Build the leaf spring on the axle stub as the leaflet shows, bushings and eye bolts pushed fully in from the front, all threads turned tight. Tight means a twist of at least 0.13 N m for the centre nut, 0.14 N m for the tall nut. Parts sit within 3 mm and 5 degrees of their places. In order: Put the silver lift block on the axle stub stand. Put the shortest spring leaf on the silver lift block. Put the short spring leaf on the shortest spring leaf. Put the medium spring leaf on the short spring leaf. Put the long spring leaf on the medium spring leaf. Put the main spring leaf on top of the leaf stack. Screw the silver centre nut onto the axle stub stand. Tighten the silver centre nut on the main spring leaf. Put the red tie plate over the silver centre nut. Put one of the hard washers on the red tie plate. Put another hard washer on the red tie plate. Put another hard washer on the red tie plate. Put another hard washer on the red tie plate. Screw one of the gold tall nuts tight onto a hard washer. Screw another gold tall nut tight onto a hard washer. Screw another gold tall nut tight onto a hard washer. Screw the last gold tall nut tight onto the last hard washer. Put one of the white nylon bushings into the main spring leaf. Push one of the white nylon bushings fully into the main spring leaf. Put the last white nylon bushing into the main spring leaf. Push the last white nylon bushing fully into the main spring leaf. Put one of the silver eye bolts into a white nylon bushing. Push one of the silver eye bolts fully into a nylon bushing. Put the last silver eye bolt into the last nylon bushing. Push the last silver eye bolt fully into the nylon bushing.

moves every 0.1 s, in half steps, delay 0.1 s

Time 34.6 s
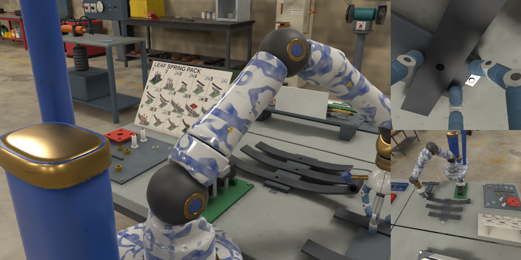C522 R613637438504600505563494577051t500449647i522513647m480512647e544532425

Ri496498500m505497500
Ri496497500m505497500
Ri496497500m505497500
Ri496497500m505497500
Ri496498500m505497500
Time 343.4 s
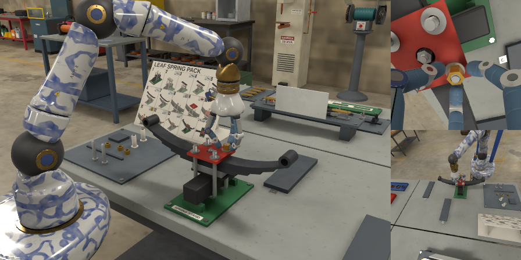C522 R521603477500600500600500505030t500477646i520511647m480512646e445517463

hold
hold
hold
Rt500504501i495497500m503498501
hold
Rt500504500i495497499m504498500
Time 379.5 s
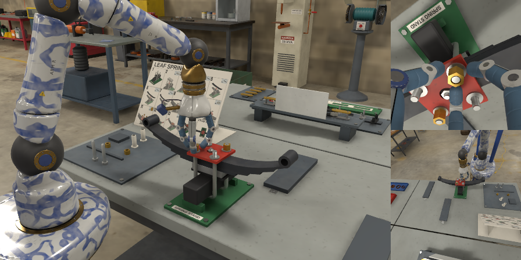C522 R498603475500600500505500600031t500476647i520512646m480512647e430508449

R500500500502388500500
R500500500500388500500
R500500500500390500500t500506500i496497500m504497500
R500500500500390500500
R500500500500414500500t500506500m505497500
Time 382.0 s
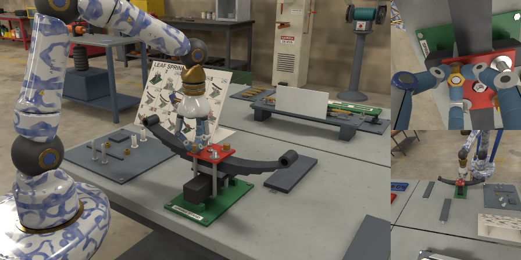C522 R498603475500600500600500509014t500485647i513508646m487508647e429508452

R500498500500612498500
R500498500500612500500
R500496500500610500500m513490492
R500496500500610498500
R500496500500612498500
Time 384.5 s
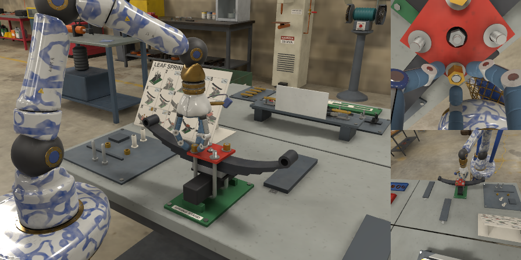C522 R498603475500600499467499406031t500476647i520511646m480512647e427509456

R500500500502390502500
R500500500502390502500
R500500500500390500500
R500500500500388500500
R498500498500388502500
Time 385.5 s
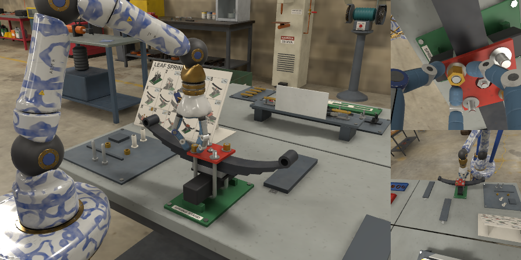C522 R498603475500600500599500510031t500476647i520511646m480512647e429508452

R500498500500388502500
R502498500500390502500
R500500500500390502500
R500500500500390500500
R500500500500390500500
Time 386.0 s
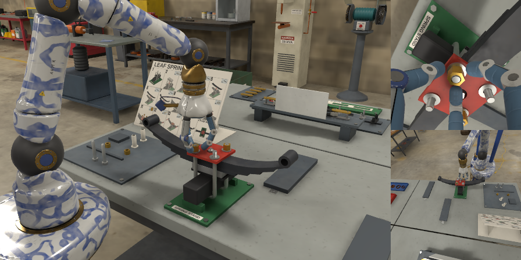C522 R498603475500600500544500590031t500476647i520511646m480512647e429508450

R500500500500388502500
R500500500500388502500
R500500500502390500500
R500500500502390500500
R500500500500388500500t500505500i496498501m505497500
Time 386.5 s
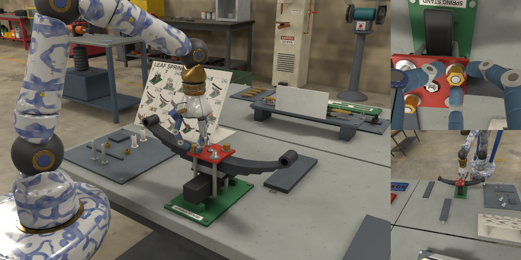C522 R498603475500600501448500585031t500476647i520511646m480512647e430508449

R500500500500388500500
R500500500500414500500t500505500i496498500
R500500500500456500500t500505500i495497500m505497500
Rt500505500i495497500m505497500
Rt500505500i495497500m505497500
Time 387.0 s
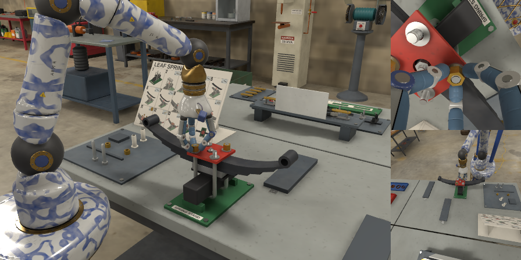C522 R498603475500600500405500531018t500483647i515509647m485509647e430508448

Rt500502499i497498498m503498498
Rt500506497i492495495m508495495
Rt500510495i487493492m513493492
Rt500511495i485492492m514492492
R498500500
hold
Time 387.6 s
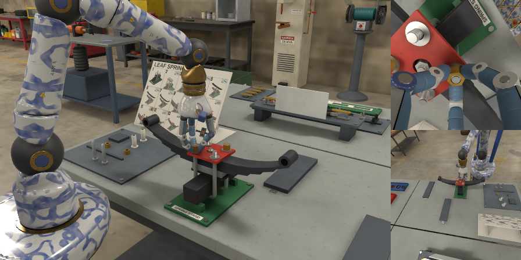C522 R498603475500600500405500531014t500485647i513507647m487508646e430508448

hold
R500500500500544500500t500511494i487493492
R500500500500588500500
R500500500500608500500
R500500500500610500500
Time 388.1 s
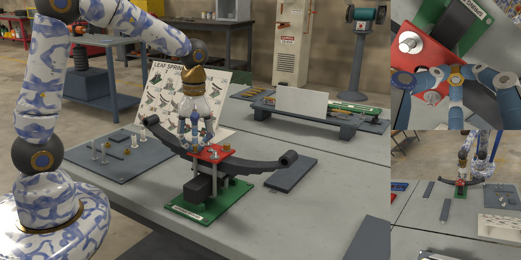C522 R498603475500600500419500558014t500485646i513507646m487507646e430508448

R498498500500610500500
R498498500500608500500
R500498500500608500500
R500498502498610500500
R500498500498610500500
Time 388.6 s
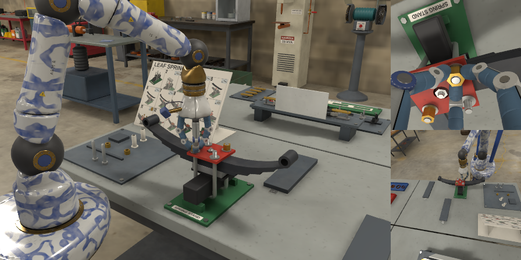C522 R498603475500600501504499600014t500485646i513507646m487507646e430508449

R498498500500610500500
R498498500500610498500e493500511
R498498500500610498500
R500498502500608498500
R500498500500608500500
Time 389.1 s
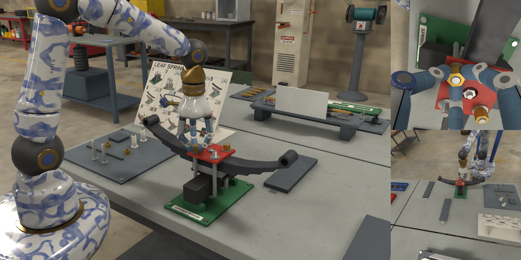C522 R498603475500600500586500551014t500485646i513508646m487508646e429508451

R500496502500610500500
R500496502500610498500
R500496500500610498500
R500496502500608498500
R500496502500608498500
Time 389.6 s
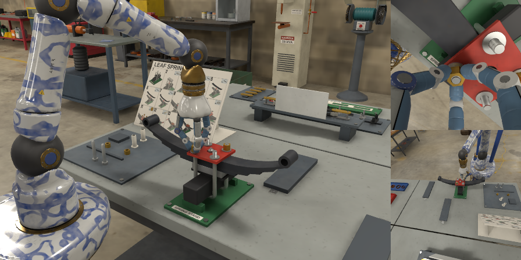C522 R498603475500600500590500455014t500485646i514507646m488508646e428508453

R500496500500602498500t500508496i490495495m510492494
R500496500500566500500t500503499i496498498m503497498
R500496502500526500500t500499500i500501500m499500500
Rt500499500i500501500m498500500
Rt500498500i500502500m498499500
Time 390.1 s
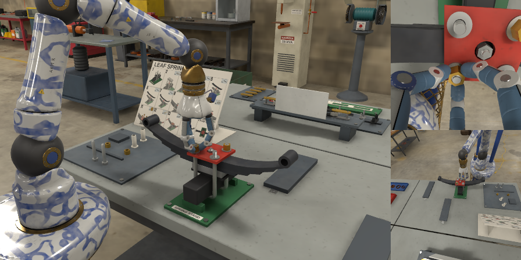C522 R498603475500600500541500409017t500484646i516507647m487510647e428508455

Rt500498499i501502499m498499499
Rt500494499i504503499m494502499
Rt500495500i505503499m493502499
Rt500496501i504503500m495502500
Rt500498501m498500501
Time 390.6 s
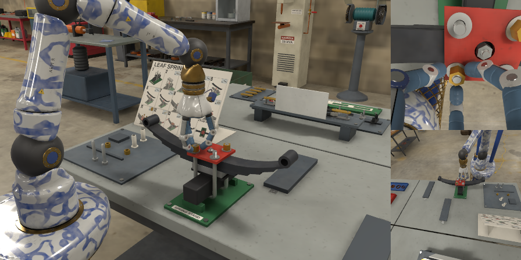C522 R498603475500600500541500409029t500478646i519511646m480512646e428508454

R500500498500494500500
R500500498500462500500i500500501
R500500500500426500500
R500500500500408502500
R500500500500404502500
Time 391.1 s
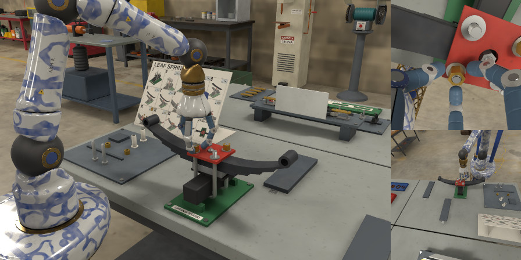C522 R498603475501600500570499429031t500477647i521512647m479512647e428508454

R500500500500404502500
R500498500500410500500
R500498500500444500500
R500500500500478500500
hold
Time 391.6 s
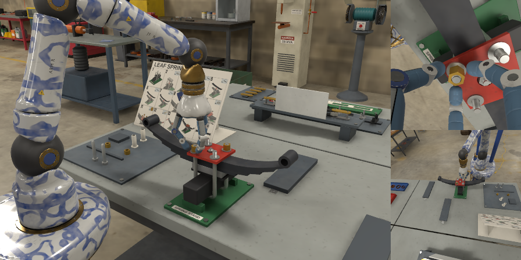C522 R498603475501600500599499490031t500477647i520512647m479512647e428508452

hold
R500500500500462502500
R500500500500430502500
R500498500502444500500
R500498500502478500500
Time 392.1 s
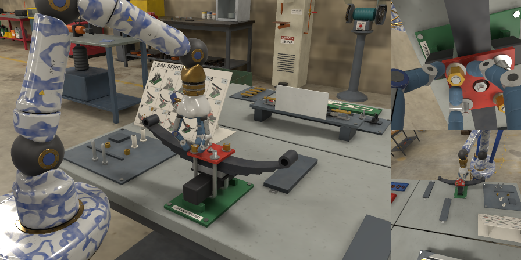C522 R498603475500600500598500521031t500477647i520512647m479512647e429508452

R500498500500496500500
hold
R500500500
Rt500503500i497498500m503498500
Rt500505500i495497500m505497500
Rt500505500i495497500m505497500
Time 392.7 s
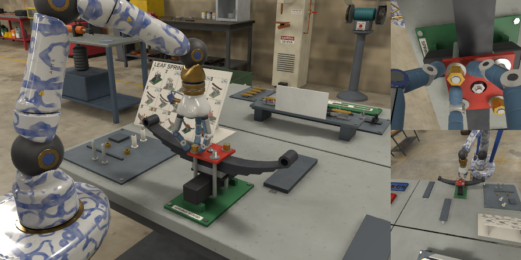C522 R498603475500600500597500525030t500477647i520511647m480512647e429508451

Rt500505500i495497500m506497500
Rt500505500i495497500m506497500
Rt500505500i495497500m506497500
Rt500501500i498499499m503499499
Rt500514492i481489488m520488487
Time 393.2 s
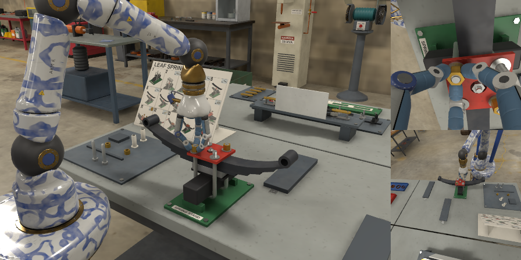C522 R498603475500600500597500525016t500484647i514508648m486508648e429508451

Rt500527481i466481470m535480469
Rt500536472i458476455m543475453
R500498500500504500500t500530479i463479465m538478463
R500498500500528500500t500524484i468482473m533481472
R500496500500552500500i468482474
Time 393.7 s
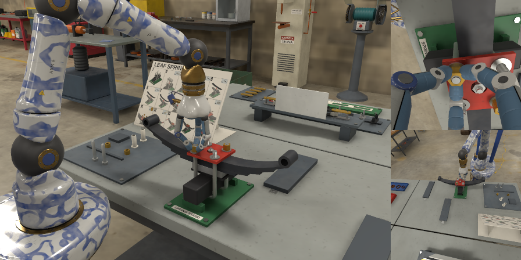C522 R498603475500600500598500522012t500487645i512507646m488508646e429508451

R500496502500564500500
R500498502500568498500t500526483i464483471m532477470
R500496502500568498500t500530479i461482465m535475465
R500496502500566500500t500533476i458481459m537473460
R500496502500560500500t500534475i456481457m538472457
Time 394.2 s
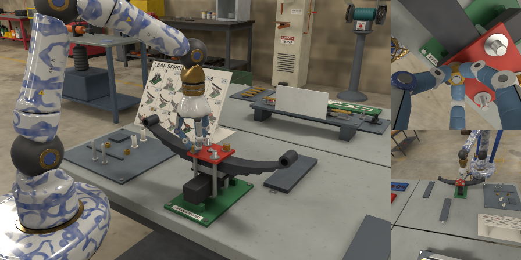C522 R498603475500600500594500465012t500486645i514504646m490509646e428508452

R500496502500554498500
R502496502500550498500
R502496502500548500500
R502496502500548500500
R502496502500550498500i456482456m537471457
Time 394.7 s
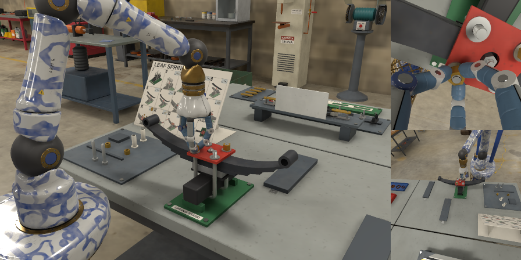C522 R498603475500600500568500426012t500487645i514504646m490510646e428508453

R502496502500550498500
R502496502500548500500i455484457m535469458
R502496502500548500500
R504496502500550498500
R504496500500550498500t501533474i453486456m533467458
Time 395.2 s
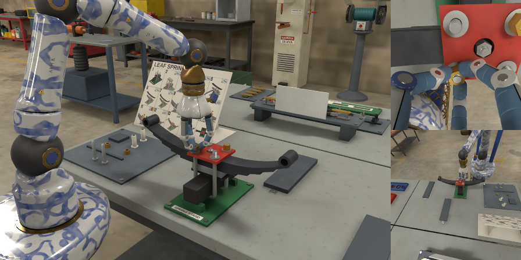C522 R498603475500600500530500405012t500487645i516502646m493511646e428508454

R504494500500546498500
R504494500500530500500t501533475i452488456m531465458
R504494500500514500500t501533475
Rt502533475i451489456m530464458
Rt502533475i451489455m530463457
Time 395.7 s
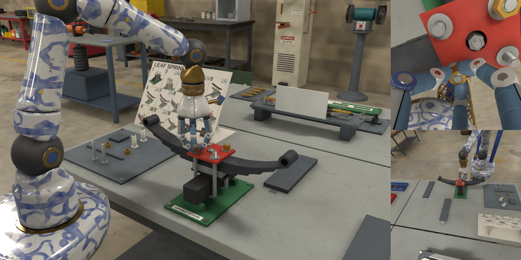C522 R498604475500600500505500400013t500487645i516501646m494512645e427508455

R504494500500504498500t502533475i450490455
R504494500500520498500t502533475m530462457
R504494500500534500500t502533475
R504494498500528500500t502533475i450491455m529461457
Rt503533475m529461456
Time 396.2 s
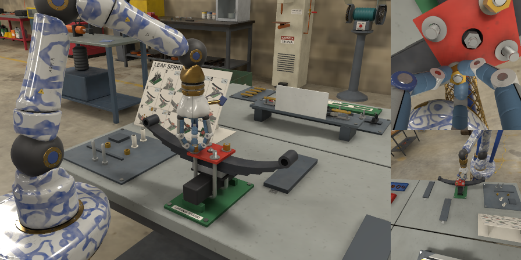C522 R498604475500600500491500400013t500487645i516502646m494512645e427508455

R504494498t503533475i449492455m529460456
Rt503533475
R504494498500500500500t502526482i454491463m530466461
R504494498500492500500t501510495i482495491m512486490
R504494498500482500500t500499500i500500501m500501500
R504494500500474500500t500499500i501501500m499501500
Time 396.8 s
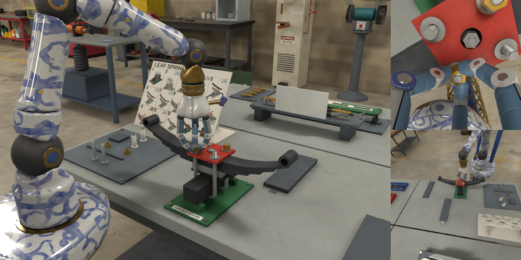C522 R498603475500600500492500400013t500486645i517501646m494512646e427508455

R504494500500466500500t500499500i501501500m499501500
R502496498500438500500t500499499i501501499m499500499
R500498498500410500500t500495500i504504500m494501499
R500500500500394502500t500491500i504507500m490501499
R500500500500390502500t500493501i503507500m489501500
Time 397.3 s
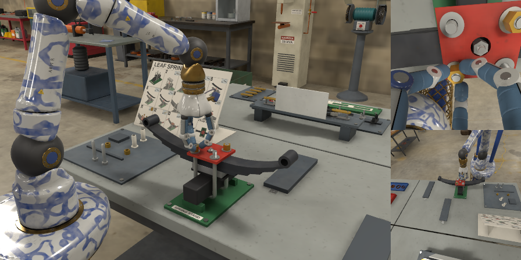C522 R498602475501600500539500408021t500482645i519503646m489514646e427508453

R500500500500388502500t500497501i501506500m493498501
R500500500500390500500
R500500500500390500500
R500500500500390502500m500499500
R500500500500390502500
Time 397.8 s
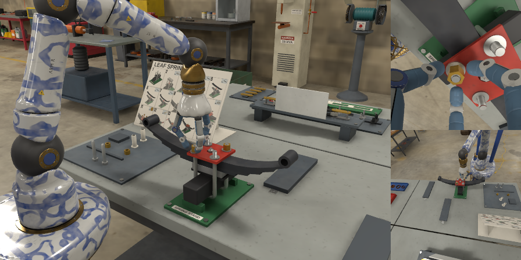C522 R498603475501600500599499483033t500476647i521511646m479513647e428508452

R500500500500396502500
R500500500500434500500
R500498500500474500500
hold
hold
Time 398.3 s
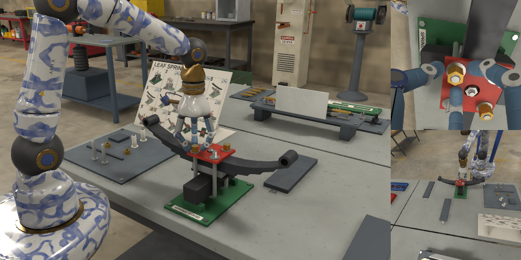C522 R498603475501600500586500550032t500476647i521512646m479513647e429508451

R500478500
R500454502500498500500t500497500i502502500m498501500
R493434513500490500500
R485430533500480500500m498501500
R472446561500474500500
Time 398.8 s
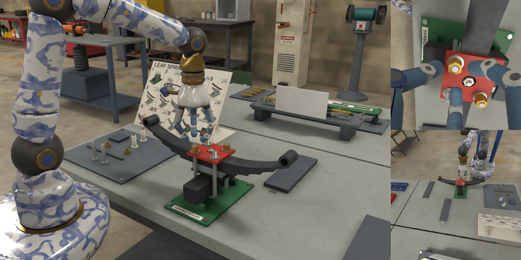C522 R498594476501600500585499553036t500474647i522513646m478513647e426507449

R461472585500474502500
R454490598500474502500
R450498599500476502500
R442500595500476500500
R437502590502476500500
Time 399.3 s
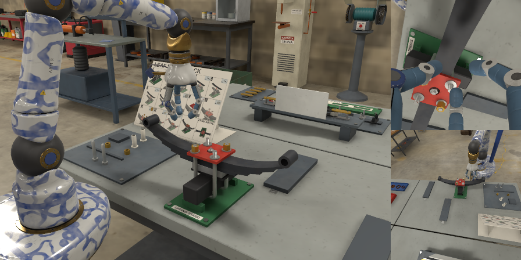C522 R488587497500600499570500571038t500473647i523513647m477514647e424507452

R431500585502476500500
R426500579502476502500
R420500574502476502500
R416500572502476500500
R416502570500476500500
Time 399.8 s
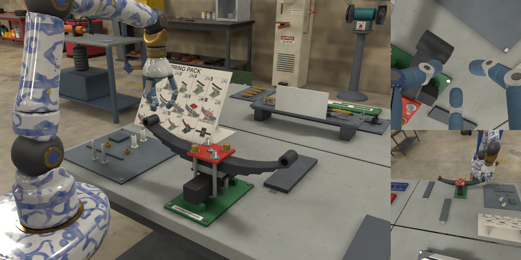C522 R469587519500600500553500585038t500473647i523513647m477514647e422508456

R416506570500474502500
R418518570502472502500
R423532567502472500500
R430552559500470500500e490514543
R441570550500468502500e491518547
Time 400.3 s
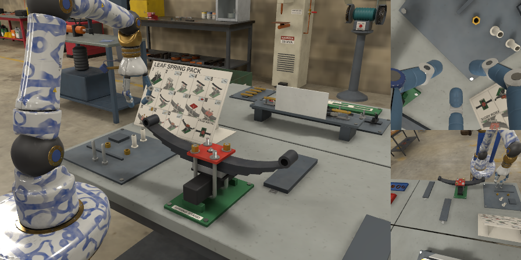C522 R447590537501600500531500595038t500473647i523513647m477514647e420510464

R454588538502468502500
R469598525502470500500
R482602514502472500500
R493602505502476500500
R498586500502482500500
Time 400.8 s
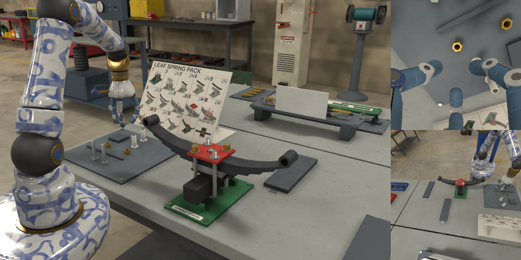C522 R436613546500600499504501600038t500473647i523513647m477514647e419515477

R500564498500488500500
R500534498
hold
hold
hold
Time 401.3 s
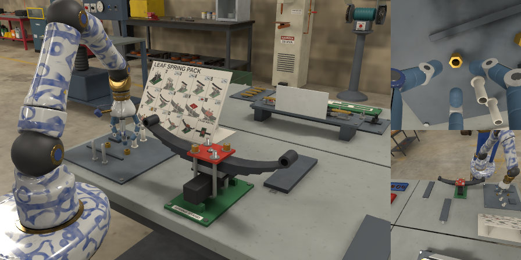C522 R436627546500600499494501600038t500473647i523513647m477514647e421519482

hold
hold
hold
R502498502
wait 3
R500520498500494500500
